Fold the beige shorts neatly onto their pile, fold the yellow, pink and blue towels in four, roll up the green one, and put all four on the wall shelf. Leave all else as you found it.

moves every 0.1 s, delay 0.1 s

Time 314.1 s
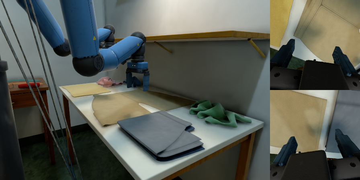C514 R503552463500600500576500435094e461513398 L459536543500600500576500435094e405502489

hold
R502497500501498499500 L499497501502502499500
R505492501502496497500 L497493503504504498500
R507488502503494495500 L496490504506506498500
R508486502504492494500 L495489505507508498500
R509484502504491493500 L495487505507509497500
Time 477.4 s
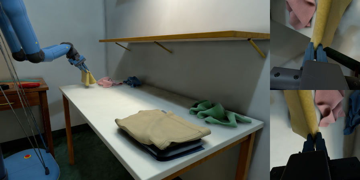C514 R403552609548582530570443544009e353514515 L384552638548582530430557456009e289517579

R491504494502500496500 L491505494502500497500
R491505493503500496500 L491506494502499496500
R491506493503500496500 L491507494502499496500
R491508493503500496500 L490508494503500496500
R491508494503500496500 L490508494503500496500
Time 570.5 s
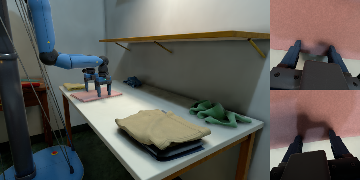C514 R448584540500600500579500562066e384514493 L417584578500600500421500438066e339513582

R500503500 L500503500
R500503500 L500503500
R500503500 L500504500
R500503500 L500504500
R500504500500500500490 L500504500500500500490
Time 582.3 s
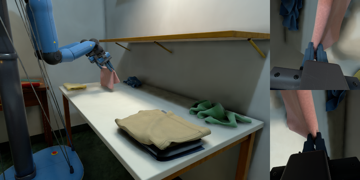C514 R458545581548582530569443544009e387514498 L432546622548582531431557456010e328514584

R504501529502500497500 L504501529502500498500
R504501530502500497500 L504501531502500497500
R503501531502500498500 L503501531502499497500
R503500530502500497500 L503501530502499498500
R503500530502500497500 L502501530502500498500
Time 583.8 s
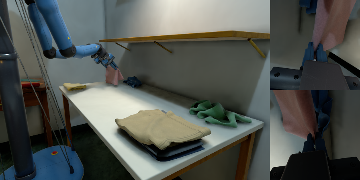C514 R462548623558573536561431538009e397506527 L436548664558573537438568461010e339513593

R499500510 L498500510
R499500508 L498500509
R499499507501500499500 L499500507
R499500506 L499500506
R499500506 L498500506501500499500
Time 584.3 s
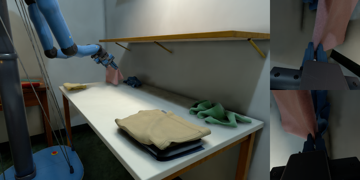C514 R461548628560571537560430538009e398504532 L435548669559572537439570462010e340512595

R499499505 L498499505
R498499504501500499500 L499500504
R498500503 L499499504
R499500503 L499499503
hold
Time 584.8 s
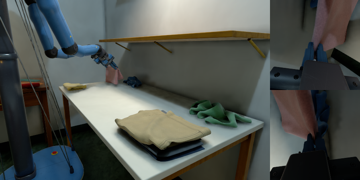C514 R461548631560571538560429537009e398503534 L435549672560571538440571462010e340512596

hold
hold
hold
hold
R499499499 L499500499
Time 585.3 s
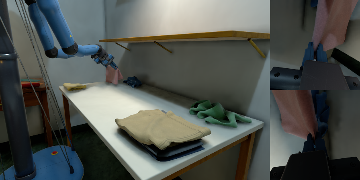C514 R461548631560571538560429537009e398502534 L435548672560571538440571462010e340512596

hold
hold
hold
hold
hold
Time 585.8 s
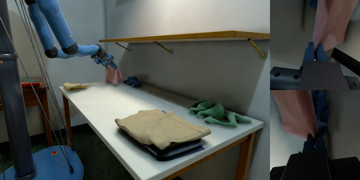C514 R460548631560571538560429537009e398503534 L434549672560571538440571462010e340512596

hold
hold
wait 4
R497502498 L497501499500500499500
R495504497501500499500 L494503497
R493505496 L493504496
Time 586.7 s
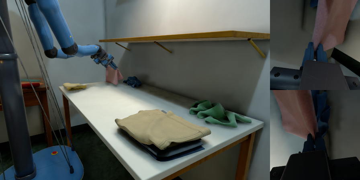C514 R460549631560571538560429537009e398503534 L434549672560571538440571462010e340512596

R492505495 L492504495
R492506494501499499500 L491506494500500499500
R491507494501499498500 L491507495
R490508494 L491508494501500499500
R490508494 L490508494
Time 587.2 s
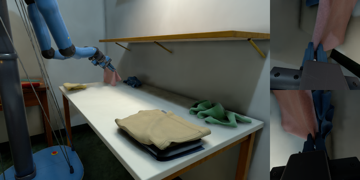C514 R455552628561569539558428537009e395505530 L429552669561570538441572463010e336513593

R490509493501500498500 L490509493501500499500
R490509493 L490509493501500498500
R489511493501500498500 L489511493501499498500
R488512493502500497500 L488511492501499498500
R488512492 L487512492501500498500
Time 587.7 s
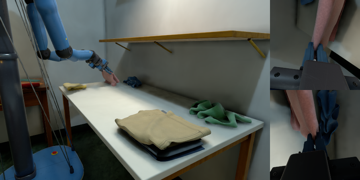C514 R449558625562567540557426536009e392508525 L423558665562567540443574463010e330514587

R488512492501500498500 L488512492502500498500
R489512492501500498500 L488513492501500498500
R488514492502500498500 L488514492501500498500
R488513493502500497500 L488514493501500498500
R489514492 L488514492501500498500
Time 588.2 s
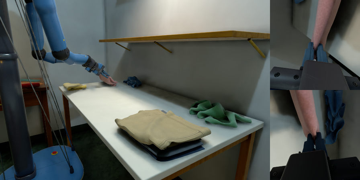C514 R443565620565564541554423534009e389510520 L417565661565564541446577465010e324514581

R489514492501500498500 L489513492501500498500
R489513493502500498500 L489514493502500498500
R489513493502500498500 L489513494
R489513493501500498500 L489513493501500499500
R490512493501500498500 L490512493501500499500
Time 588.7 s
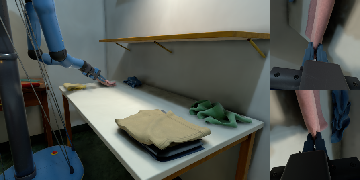C514 R437573616567561543552421533009e387511517 L411573657567561542448579467010e320514577

R491510494501500498500 L491511494501500498500
R492509495501500498500 L492509495
R493509495 L492509495501500499500
R493508495501500499500 L493508496501500499500
R494507496501500498500 L493507496
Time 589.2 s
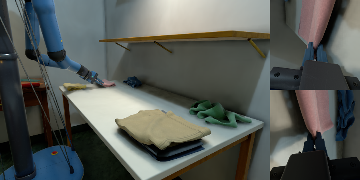C514 R432579613568559543550419532009e385511516 L406579654568559543450581469010e317513574

R495506496501500498500 L494507496501500499500
R495505497 L495506496
R497503498
hold
hold
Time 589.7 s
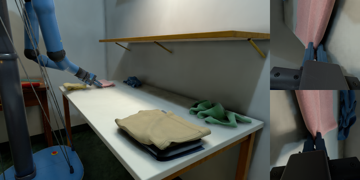C514 R430582612569557544548418531009e384511515 L404581653569557544451582469010e316513572

L500500500
R500499500500500500510 L500500500500500500509
R500497500 L500498500
R500495499 L500495500500500499510
R500495499 L500495500500500500506
R500495500501500499519 L500496500500500500508
L500497500
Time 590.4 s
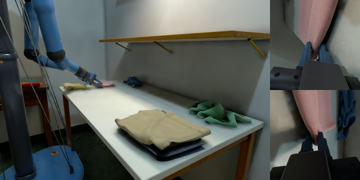C514 R430580612569558544549418531019e384512514 L404580653569557544452582469020e316513572

R500498500 L500498500500500500511
R501498499
R501499498 L500499500
R501499496500500501500 L498498499499500500500
R501498494499500502503 L496497497498499501500
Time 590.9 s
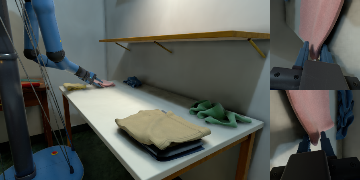C514 R430579611569557544548418530028e384512513 L404579653569557544452582469029e316513571

R499497490499500503500 L493495495
R497495487499501503504 L490493493498499501503
R496492486499501503500 L489491493498499501500
R497491485499501503500 L489490493498499501500
R498491486500501503500 L492490494496498501500
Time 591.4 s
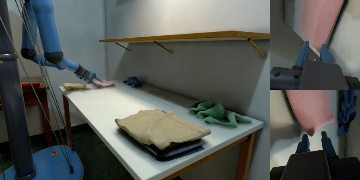C514 R429577606567561543553421531032e384513506 L400576650568560543451580466029e313512567

R500491488500501503503 L495490497495496502503
R502492490499504505500 L497491498493494503500
R504493491499507508503 L498492498491492504503
R504492492500508509500 L498492499491491504500
R504492492500508510503 L499492499491491504503
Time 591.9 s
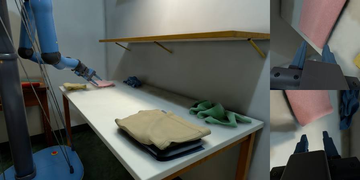C514 R429573600564567539560426529038e384514500 L397571648562566542451574455038e310511565

R504492492500509510500 L499491498491491504500
R504491491500509509500 L498491497491491504500
R504491492500509510500 L498491497491491504500
R504491492499508510505 L499491497491491504505
R505490492499508510500 L500491496490491504500
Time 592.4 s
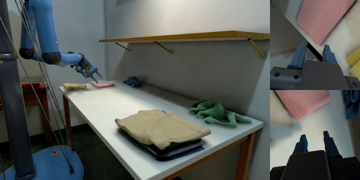C514 R431568595555579529578440517041e384514500 L395566647548579539456560433041e311512568

R504490493500509510503 L500490496490491504503
R504490493500509509500 L500490495491491504500
R504490493499509509503 L501490495491491504500
R505489493499509510500 L501490495491491504500
R505488494500509510503 L501489495491491503505
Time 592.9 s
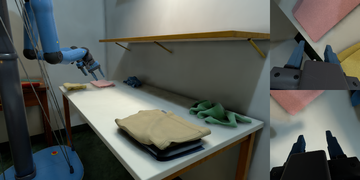C514 R433562591543588520589455503052e386514502 L395561645536588531465543417049e315513573

R505488494500509510500 L500490494490491504500
R505488494500508510500 L501489494490491504503
R506488495500508510500 L501489494491492504500
R507487495499509510505 L502489494491492504500
R507487495499509510500 L502488494490491504500
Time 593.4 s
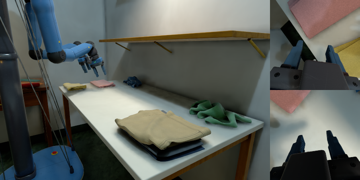C514 R436556587528595515596473488055e389513506 L396555641525595520478526406057e321514579

R507487497500508509500 L502489494491491504500
R504492498500505505500 L501493496495495502500
L500497498498499501503
hold
L499500500500500500500
